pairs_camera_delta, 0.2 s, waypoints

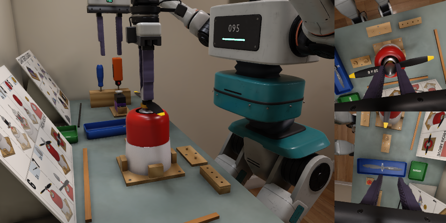R -182 -195 913, 0 96 28, -94 10 -32, 42. L -51 -46 698, 0 96 29, 25 28 -93, 30. Base. Camera 360, 0 -96 -28

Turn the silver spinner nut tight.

R: position x=+0 y=+0 z=+0 rotation rx=+0.1 ry=+0.0 rz=+0.0 | L: rotation rx=+0.0 ry=+25.9 rz=+7.7 grip=-30
